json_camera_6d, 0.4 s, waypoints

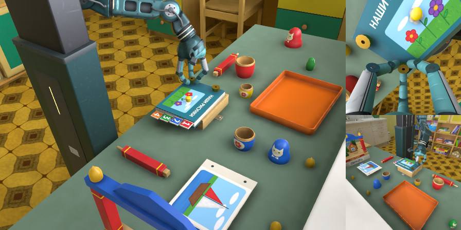R 66 -126 1100, 6 78 62, -89 -24 39, 19, tips 0 -18 151, 16 9 151, -16 9 151. Base. Camera 670, -7 -78 -63
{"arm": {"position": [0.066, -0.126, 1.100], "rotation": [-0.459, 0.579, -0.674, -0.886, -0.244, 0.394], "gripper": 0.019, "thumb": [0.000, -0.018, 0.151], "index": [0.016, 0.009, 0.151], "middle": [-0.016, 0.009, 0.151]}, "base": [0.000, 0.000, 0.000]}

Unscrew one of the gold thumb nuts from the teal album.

{"arm": {"position": [0.065, -0.127, 1.100], "rotation": [-0.384, 0.603, -0.699, -0.921, -0.196, 0.337], "gripper": 0.022, "thumb": [0.000, -0.019, 0.151], "index": [0.017, 0.010, 0.152], "middle": [-0.017, 0.010, 0.152]}, "base": [0.000, 0.000, 0.000]}
